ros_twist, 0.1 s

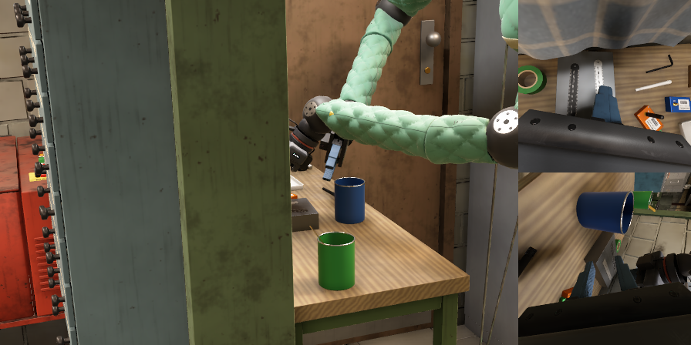R 506 -346 94, 67 58 -46, 14 51 85, 34. L 682 -333 94, 52 -31 -80, -50 -86 0, 0. Base. Camera 1532 1246 662, -44 -85 -29, -88 47 -4

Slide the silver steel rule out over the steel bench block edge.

right_twist: {linear: {x: 0.000, y: 0.000, z: 0.000}, angular: {x: 0.00, y: 0.00, z: 0.00}}
right_gripper: {position: 0.034}
left_twist: {linear: {x: 0.001, y: -0.005, z: -0.018}, angular: {x: 0.00, y: 0.00, z: 0.00}}
left_gripper: {position: 0.000}
cmd_vel: {linear: {x: 0.000, y: 0.000}, angular: {z: 0.00}}
